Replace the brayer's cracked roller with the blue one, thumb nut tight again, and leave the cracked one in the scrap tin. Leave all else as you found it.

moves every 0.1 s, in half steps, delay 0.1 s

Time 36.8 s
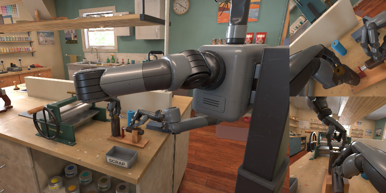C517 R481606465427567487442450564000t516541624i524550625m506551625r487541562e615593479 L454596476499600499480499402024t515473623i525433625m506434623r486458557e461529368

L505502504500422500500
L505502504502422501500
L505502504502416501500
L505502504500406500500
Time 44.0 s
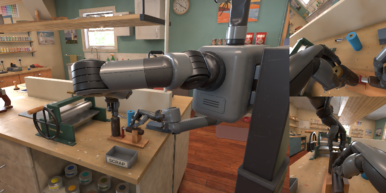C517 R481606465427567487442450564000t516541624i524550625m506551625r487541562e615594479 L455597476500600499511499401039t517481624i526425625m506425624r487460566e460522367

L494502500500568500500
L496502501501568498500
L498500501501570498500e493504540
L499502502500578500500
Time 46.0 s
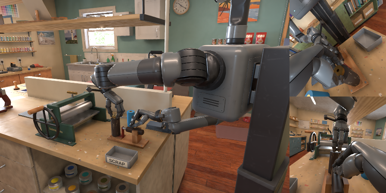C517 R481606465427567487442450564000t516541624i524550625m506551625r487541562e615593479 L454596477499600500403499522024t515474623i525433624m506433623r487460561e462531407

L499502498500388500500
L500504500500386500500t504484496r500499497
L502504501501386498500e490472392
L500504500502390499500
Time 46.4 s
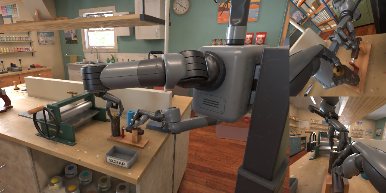C517 R481606465427567487442450564000t516541624i524550625m506551625r487541562e615593479 L454596476499600499418499442024t515474623i525433624m506434624r487459558e458526385

L500504500500398500500r500499499e502456424
L502504501500414500500
L502504501502428501500
L500504500502434501500m500505498r500499499
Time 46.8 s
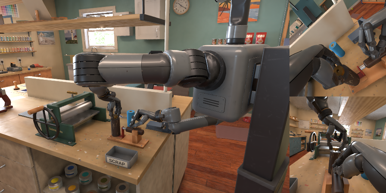C517 R481606465427567487442450564000t516541624i524550625m506551625r487541562e615593479 L454596476499600499470499404024t516474623i525433624m506434624r487458557e459518372

L502504501501434498500
L503504503501434498500e503520474
L503504503500434500500
L503504503500426500500
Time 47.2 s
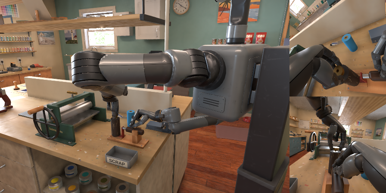C517 R481606465427567487442450564000t516541624i524550625m506551625r487541562e615593478 L454596476500600499519499402024t516473623i525433624m506433624r486457556e460521368

L503504503499412502500
L501502504499400502500e496544530
L501502504501392502500
L499502504499390502500e496550574
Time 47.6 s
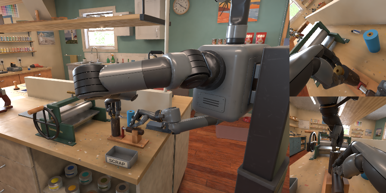C517 R481606465427567487442450564000t516541624i524550625m506551625r487541562e615593479 L454596476500600500579500438024t516473623i525433624m506433624r486457556e460530373

L498502506500388500500
L498502506499388502500t503491498i500505499m500504499e507544597
L497502503498388501500t500498500i500501500m500501500
L499502504498422501500t500501500i500499500m500499500e511514574
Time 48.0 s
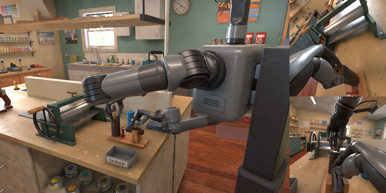C517 R481606465427567487442450564000t516541624i524550625m506551625r487541562e615593479 L454596477501600501599499516025t516474623i525433625m506433624r486457556e461540392

L499502504498504501500t500501500i500498500m500498500e494472507
L498502499500576500500t500502500i500498500m500498500e485460440
L499502496501604498500t500502500i500497500m500498500
L499502496501608498500t500506500i500495500m500495500r500501503
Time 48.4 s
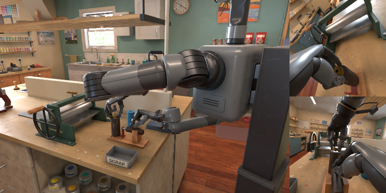C517 R481606465427567487442450564000t516541624i524550625m506551625r487541562e615593479 L454596477500600500598500482029t516476623i526430625m506429624r486457556e459534385

L499502502502608499500m500494500r500501505
L499502502502608499500t501504500r500500506
L498502499502610499500m500499500r500501506
L496500499502604499500r500501505
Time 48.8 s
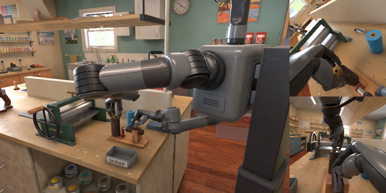C517 R481606465427567487442450564000t516541624i524550625m506551625r487541562e615593479 L455597476500600499555499416039t517481623i526426625m506424624r487458563e460525369

Re500500500 L494500500502586499500e501454490
L493500502502572501500r500501502
L493500502500568500500
L494502500500566500500
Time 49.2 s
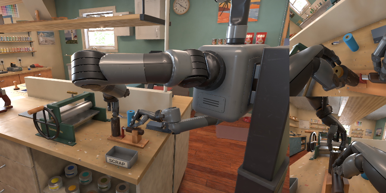C517 R481606465427567487442450564000t516541624i524550625m506551625r487541562e615593479 L454596476499600499499499400039t517481623i526426625m506425624r487460566e460517369

L496502501501566498500e495504528
L499502502499568498500e493536525
L499502502499580498500e495558534
L498502501501596498500
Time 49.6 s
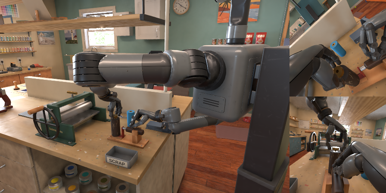C517 R481606465427567487442450564000t516541624i524550625m506551625r487541562e615593479 L454596476499600500449499414039t517481623i526426625m506425624r487460566e459523375

L495502503501606498500
L497502503500610500500
L497502503498610499500e511518603
L496500501498608499500t500499500i500502500m500501500
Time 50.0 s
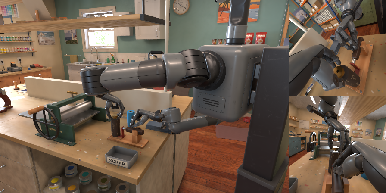C517 R481606465427567487442450564000t516541624i524550625m506551625r487541562e615593479 L454596476500600501403500477039t517481623i526426625m506425624r487460566e459530394

L495500503498608501500t500493500i499507500m500506500
L495502503498606501500t500488500i499512500m500511500
L496502501498572501500i500505500m500511500
L496502501498530501500t500502500i500503500m500504500
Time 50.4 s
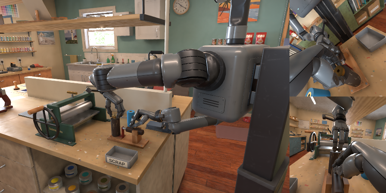C517 R481606465427567487442450564000t516541624i524550625m506551625r487541562e615593479 L454596477501600501411500545026t517476624i525433625m506434624r487460566e464532411

Lt500498499i500504499
Lt500491498i499507499m500502499r500500499
L496502501t501485497i499509498m500504498r500500497
hold
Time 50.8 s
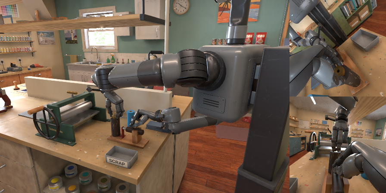C517 R481606465427567487442450564000t516541624i524550625m506551625r487541562e615593479 L454596476500600500412500547025t517475624i525433625m506434624r487460565e464532412

L496502501500484500500t501486496i499509497m500505498r500500497e496494493
L498502499500444500500r500500497
L498504499499408502500t502486496i499510497m500506498e475496431
L498504499500394500500t503485497r500500497
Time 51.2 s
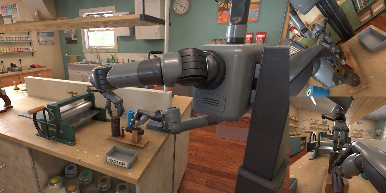C517 R481606465427567487442450564000t516541624i524550625m506551625r487541562e615593479 L454596476499600500401499512024t515475623i525434625m506435624r487460561e461531404

L498502499501392498500t504483496i499510498m500506498r500500497e479490401
L498502499501394498500t504481495m500506498
L500504500500394500500r500499498e493468398
L500504500500396500500
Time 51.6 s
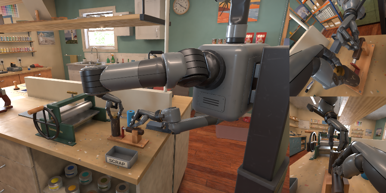C517 R481606465427567487442450564000t516541624i524550625m506551625r487541562e615593479 L454596476499600499422499437023t516475623i525434625m506435624r487460558e458527383

L500504500500400500500r500499499
L500504500500414500500
L500504500502426501500i499511497r500499499
L502504501500430500500
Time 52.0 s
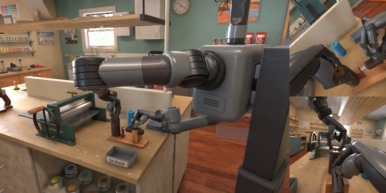C517 R481606465427567487442450564000t516541624i524550625m506551625r487541562e615593479 L454596476500600499477499403023t516474623i525434625m506435624r487459557e460521371

L502504501500430500500
L504504501500430500500
L504504501500426500500
L503504503500412500500
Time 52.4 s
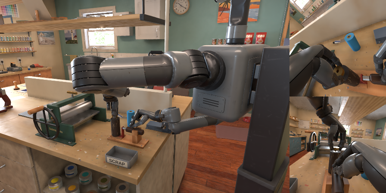C517 R481606465427567487442450564000t516541624i524550625m506551624r487541562e615593479 L454596476500600499529499404023t515474623i525434625m506434624r487458557e461523367

L501504502499400502500t505483496m500508498r500499499
L501502504499394502500
L501502504499392502500
L501504504499392502500
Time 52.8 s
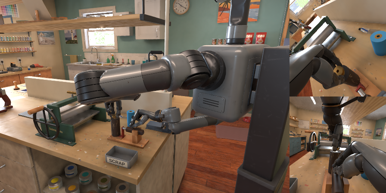C517 R481606465427567487442450564000t516541624i524550625m506551625r487541562e615593479 L454596476500600500588500452023t517474623i525434625m506434624r486457556e460535375

L501502504498394501500e506544593
L499502504498394501500
L499502504498404501500e516530587
L499498504498442499500e509504558
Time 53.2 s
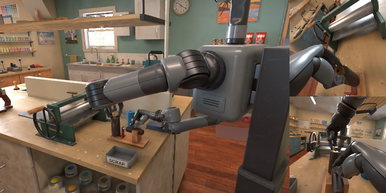C517 R481606465427567487442450564000t516541624i524550625m506551625r487541562e615593479 L454596477500600501595500531023t518474624i525434625m506435624r486457556e462543394

L499496502498480499500
L498492499498496499500e497484510
L498490499e495478505
hold
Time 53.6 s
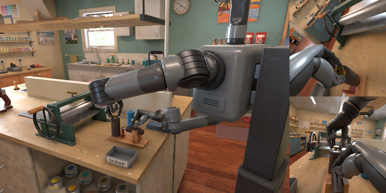C517 R481606465427567487442450564000t516541624i524550625m506551625r487541562e615593479 L454594477500600500594500535023t518474624i525434625m506435624r486457556e461540397

hold
hold
L496500501
hold
hold
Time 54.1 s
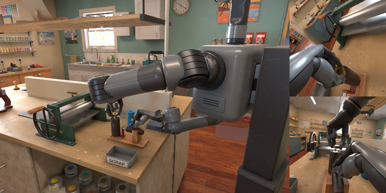C517 R481606465427567487442450564000t516541624i524550625m506551625r487541562e615593479 L454594477500600500594500535023t518474624i525434625m506435624r486457556e461540397

L495502503t501483495m500507497
hold
hold
L498500501
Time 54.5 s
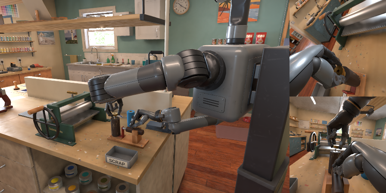C517 R481606465427567487442450564000t516541624i524550625m506551625r487541562e615593479 L454594477500600500594500535023t517474623i525434625m506435624r486457556e461540397

L498492501e498488501
L496482501499504502500e494474500
L488478497500518506500e489460487
L483482495501536511500
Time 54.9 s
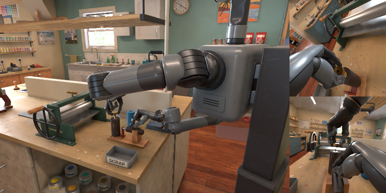C517 R481606465427567487442450564000t516541624i524550625m506551625r487541562e615593479 L453590477498600500596502529023t517474623i525434625m506435624r486457556e460534396

L477492494501550513500
L474504491502560515500
L472508490502566517500
L472510490501566519500
